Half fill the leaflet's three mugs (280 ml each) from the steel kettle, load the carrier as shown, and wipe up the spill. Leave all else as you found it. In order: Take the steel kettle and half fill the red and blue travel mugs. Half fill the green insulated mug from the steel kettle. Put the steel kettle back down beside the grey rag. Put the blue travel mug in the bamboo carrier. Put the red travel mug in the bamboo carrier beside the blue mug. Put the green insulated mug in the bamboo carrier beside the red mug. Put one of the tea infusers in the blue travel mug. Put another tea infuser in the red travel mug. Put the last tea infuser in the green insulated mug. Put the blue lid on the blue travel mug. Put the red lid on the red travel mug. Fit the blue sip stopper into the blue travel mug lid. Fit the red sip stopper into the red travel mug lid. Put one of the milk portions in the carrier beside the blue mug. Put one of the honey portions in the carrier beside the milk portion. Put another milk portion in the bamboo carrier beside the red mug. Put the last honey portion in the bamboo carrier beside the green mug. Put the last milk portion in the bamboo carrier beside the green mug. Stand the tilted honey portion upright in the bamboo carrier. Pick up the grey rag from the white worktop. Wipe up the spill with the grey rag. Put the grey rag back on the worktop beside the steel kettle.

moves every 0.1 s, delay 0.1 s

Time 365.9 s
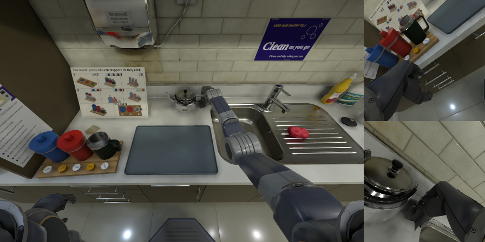C549 R533644426500594534500466594000t515539625i522551626m504550627r487547622l472549609e547598306 L391654272501600500501500400029t515484624i515423625m506457574r490460566l478461559e455633236 E500549

hold
hold
R500488497
R500476495
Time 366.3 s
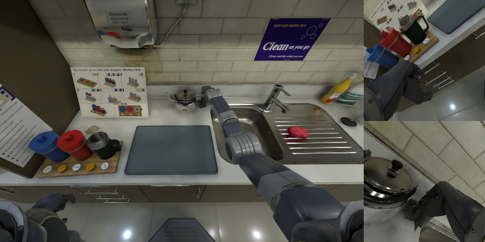C549 R533643425500594534500466594000t515539625i522550626m504550627r487547622l472549609e547598307 L391654271501600500501500400029t515484624i515423625m506457574r490460566l478461559e455633236 E500549

R501465493
R501459490
R500454487499499500500
R500455481498498500500
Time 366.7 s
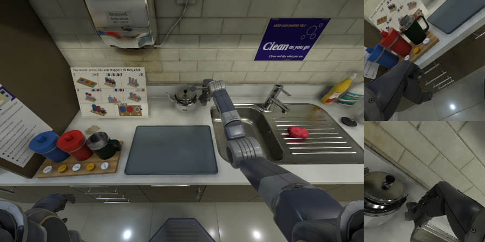C549 R533625422500594534499466594000t515539625i522550626m504550627r487547622l472549609e549601304 L391654271501600500501500400029t515484624i515423625m506457574r490460566l478461559e455633236 E500549

R501460472496497500500
R501467463493496500500
R501476456491494499500
R501483451490493499500
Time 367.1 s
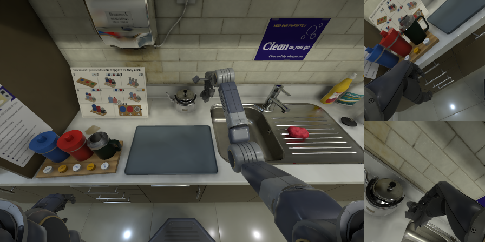C549 R533612409499596528495472596000t515539625i522550626m504550627r487547622l472549609e550604302 L391654272501600500501500400029t515484624i515423625m506457574r490460566l478461559e455633236 E500549

R501487449490493499500
R502488450490493499500
R501491457490494499500
R501493467492496500500
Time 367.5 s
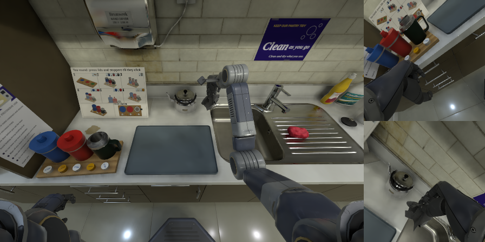C549 R534606388498599515485485598000t515539625i522550626m504550627r487547622l472549609e552609298 L391654272501600500501500400029t515484624i515423625m506457574r490460566l478461559e455633236 E500549

R501496482495498500500
hold
R500500499
R500499499
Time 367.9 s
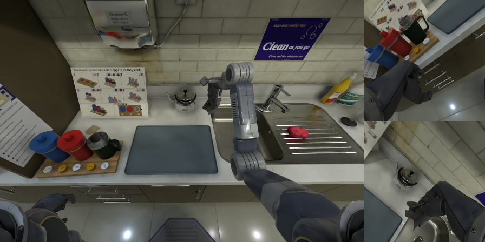C549 R534605381498600509482491598000t515539625i522551626m504550627r487547622l472549609e553610298 L391654272501600500501500400029t515484624i515423625m506457574r490460566l478461559e455633236 E500549

hold
hold
hold
hold
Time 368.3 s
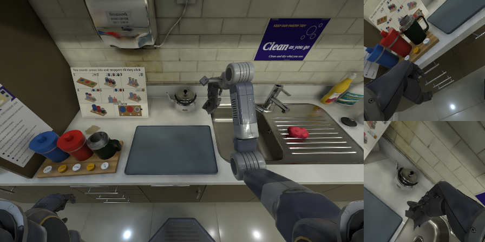C549 R534605381498600509482491598000t515539625i522551626m504550627r487547622l472549609e553610298 L391654272501600500501500400029t515484624i515423625m506457574r490460566l478461559e455633236 E500549

hold
hold
hold
hold
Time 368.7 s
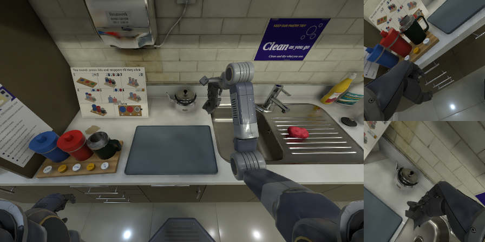C549 R534605381498600509482491598000t515539625i522550626m504550627r487547622l472549609e553610298 L391654272501600500501500400029t515484624i515423625m506457574r490460566l478461559e455633236 E500549

hold
B500502500
B500507500
B500513500
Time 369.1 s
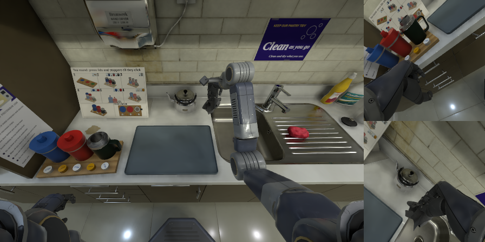C549 R534605381498600509482491598000t515539625i522550626m504550627r487547622l472549609e553610298 L390654272500600500501500400029t515484624i515423625m506457574r490460566l478461559e455633236 E500549

B500520500
B500528500
B500534501
B500540501
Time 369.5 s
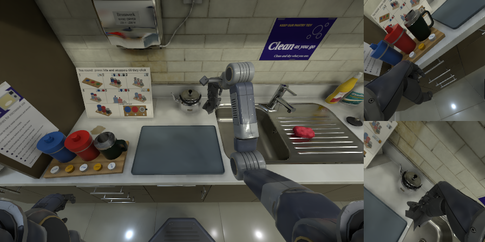C549 R533605381498600509482491598000t515539625i522550626m504550626r487547622l472549609e554610298 L390654272500600500501500400029t515484624i515423625m506457574r490460566l478461559e456633236 E500549

B500545500
B500550500
B500554501
B500558501
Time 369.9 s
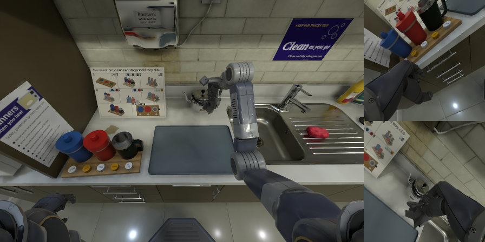C549 R533605381498600509482491598000t515539625i522550626m504550626r487547622l472549609e555610298 L390654272500600500501500400029t515484624i515423625m506457574r490460566l478461559e457633236 E500549

B500562501
B500564501
B500566501
B500568500
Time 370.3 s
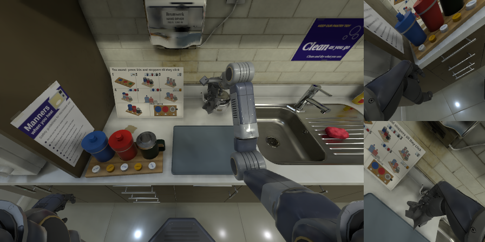C549 R534605381498600509482491598000t515539625i522550626m504550626r487547622l472549609e556610298 L391654272501600500501500400029t515484624i515423625m506457574r490460566l478461559e458633236 E500549

B500568500
B500568501
B500567501
B500566501
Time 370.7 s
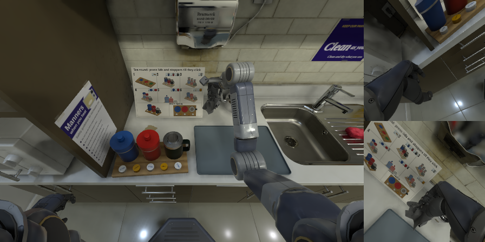C549 R534605381498600509482491598000t515539625i522550626m504550626r487547622l472549609e557610298 L391654272501600500501500400029t515484624i515423625m506457574r490460566l478461559e459633236 E500549

B499563501
B499560501
B500556500
B500553500
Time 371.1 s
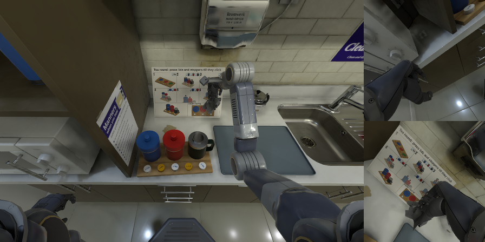C549 R534605381498600509482491598000t515539625i522551626m504550626r487547622l472549609e556610298 L391654272501600500501500400029t515484624i515423625m506457574r490460566l478461559e459633237 E500549

B500548501
L502499499 B500543501
B500537500
B500531500
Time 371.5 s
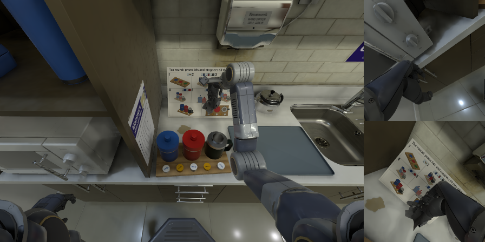C549 R534605381498600509482491598000t515539625i522551626m504550626r487547622l472549609e556610298 L391654272501600500501500400029t515484624i515423625m506457574r490460566l478461559e458633236 E500549

B500524501
B500518500
B500511500
hold
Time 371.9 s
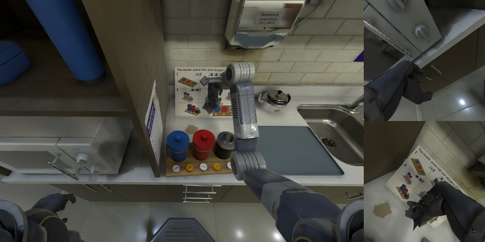C549 R534605381498600509482491598000t515539625i522551626m504550626r487547622l472549609e554610298 L391654272501600500501500400029t515484624i515423625m506457574r490460566l478461559e456633236 E500549

hold
hold
hold
hold
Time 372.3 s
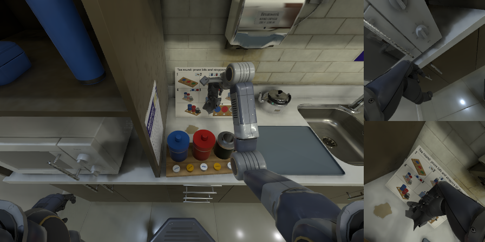C549 R534605381498600509482491598000t515539625i522550626m504550626r487547622l472549609e552610298 L391654272500600500501500400029t515484624i515423625m506457574r490460566l478461559e455633236 E500549

hold
hold
hold
hold
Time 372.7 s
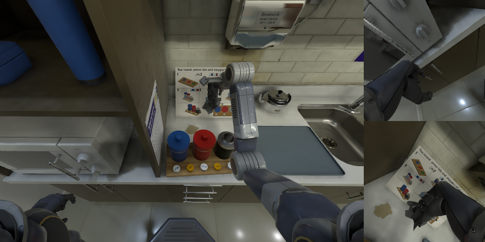C549 R534605381498600509482491598000t515539625i522551626m504550626r487547622l472549609e553610298 L391654272501600500501500400029t515484624i515423625m506457574r490460566l478461559e455633236 E500549

hold
hold
Re506499501
Re518497502
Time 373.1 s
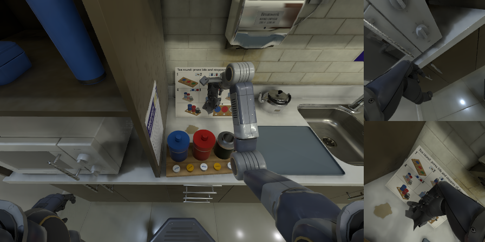C549 R534605381498600509482491598000t515539625i522551626m504550626r487547622l472549609e553610298 L391654272501600500501500400029t515484624i515423625m506457574r490460566l478461559e455633236 E500549

Re528494502
Re531491502
Re532489502
Re531487502
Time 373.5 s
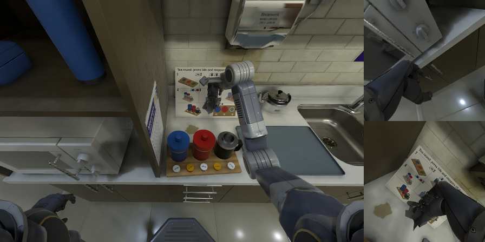C549 R534605381498600509482491598000t515539625i522551626m504550626r487547622l472549609e563608298 L391654272501600500501500400029t515484624i515423625m506457574r490460566l478461559e455633236 E500549

Re531485502
Re530482502
Re530479502
R501499499e529476501
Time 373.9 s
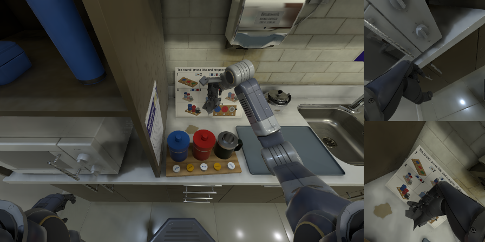C549 R533605381498600509482491598000t515539625i522551626m504550627r487547622l472549609e580598300 L391654272501600500501500400029t515484624i515423625m506457574r490460566l478461559e455633236 E500549

Re527474501
Re525472501
Re524469501
Re522465501
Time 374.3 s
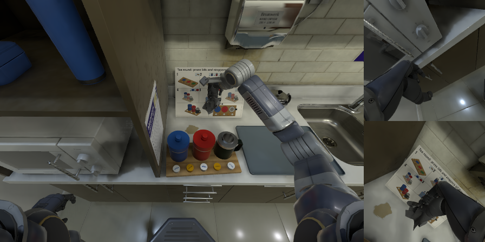C549 R534605381498600509482491598000t515539625i522551626m504550627r487547622l472549609e589590300 L391654272501600500501500400029t515484624i515423625m506457574r490460566l478461559e455633236 E500549

Re519464500
Re516461500
Re512461500
R501499499e508463500
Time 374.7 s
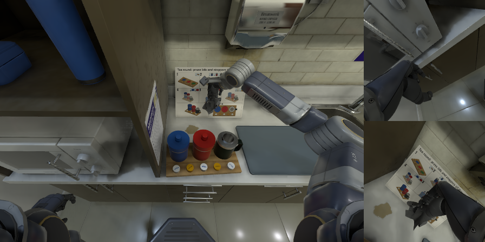C549 R533605381498600509482491598000t515539625i522551626m504550627r487547622l472549609e597574300 L391654272501600500501500400029t515484624i515423625m506457574r490460566l478461559e455633236 E500549

Re505477499
hold
R500499499500500500500
R500499499
